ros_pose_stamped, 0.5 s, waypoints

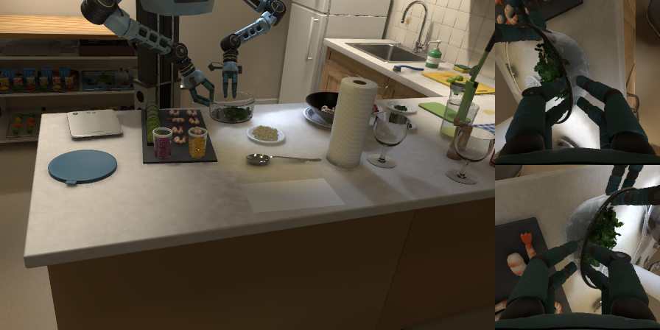R 385 -150 978, 41 41 -81, 58 57 58, 0, tips 18 -6 130, 19 11 130, -19 9 131, -19 -7 130. L 383 -24 978, 42 -39 -82, -57 59 -58, 1, tips 19 4 130, 19 -13 130, -19 -12 130, -19 5 130. Base. Camera 1503 -1306 1570, -54 70 -47, 76 65 9
right_pose: {position: {x: 0.3846, y: -0.1498, z: 0.9781}, orientation: {x: 0.366, y: 0.879, z: 0.284, w: 0.116}}
right_gripper: {position: 0.0004}
right_thumb: {thumb_x: 0.0185, thumb_y: -0.0058, thumb_z: 0.1299}
right_index: {index_x: 0.0186, index_y: 0.0108, index_z: 0.1303}
right_middle: {middle_x: -0.0186, middle_y: 0.0094, middle_z: 0.1310}
right_ring: {ring_x: -0.0186, ring_y: -0.0070, ring_z: 0.1302}
left_pose: {position: {x: 0.3831, y: -0.0245, z: 0.9775}, orientation: {x: -0.363, y: 0.881, z: -0.274, w: 0.127}}
left_gripper: {position: 0.0009}
left_thumb: {thumb_x: 0.0186, thumb_y: 0.0042, thumb_z: 0.1305}
left_index: {index_x: 0.0186, index_y: -0.0129, index_z: 0.1303}
left_middle: {middle_x: -0.0186, middle_y: -0.0118, middle_z: 0.1304}
left_ring: {ring_x: -0.0186, ring_y: 0.0050, ring_z: 0.1299}
base: {forward: 0.0000, left: 0.0000, turn_left: 0.000}

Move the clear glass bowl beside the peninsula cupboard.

right_pose: {position: {x: 0.3844, y: -0.1497, z: 0.9699}, orientation: {x: 0.365, y: 0.878, z: 0.286, w: 0.117}}
right_gripper: {position: 0.0000}
right_thumb: {thumb_x: 0.0177, thumb_y: 0.0097, thumb_z: 0.1224}
right_index: {index_x: 0.0196, index_y: -0.0250, index_z: 0.1024}
right_middle: {middle_x: -0.0176, middle_y: -0.0285, middle_z: 0.1020}
right_ring: {ring_x: -0.0176, ring_y: 0.0271, ring_z: 0.1043}
left_pose: {position: {x: 0.3824, y: -0.0236, z: 0.9698}, orientation: {x: -0.363, y: 0.879, z: -0.281, w: 0.129}}
left_gripper: {position: 0.0000}
left_thumb: {thumb_x: 0.0175, thumb_y: -0.0180, thumb_z: 0.1173}
left_index: {index_x: 0.0196, index_y: 0.0230, index_z: 0.1044}
left_middle: {middle_x: -0.0176, middle_y: 0.0251, middle_z: 0.1014}
left_ring: {ring_x: -0.0176, ring_y: -0.0212, ring_z: 0.1137}
base: {forward: -0.0001, left: -0.0001, turn_left: 0.000}
